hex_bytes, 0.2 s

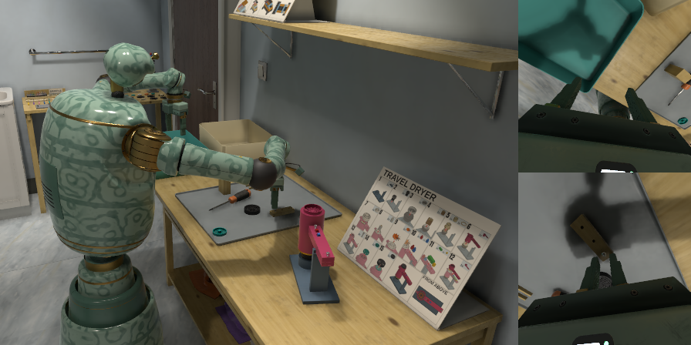R 78 742 1530, 0 100 0, 6 0 -100, 19. L -325 582 1869, 0 100 0, 74 0 -67, 80. Base. Camera 792, 1 38 93, 100 -3 0

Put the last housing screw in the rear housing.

7FF8018048037EB804D3E80080080080080080045C800800800
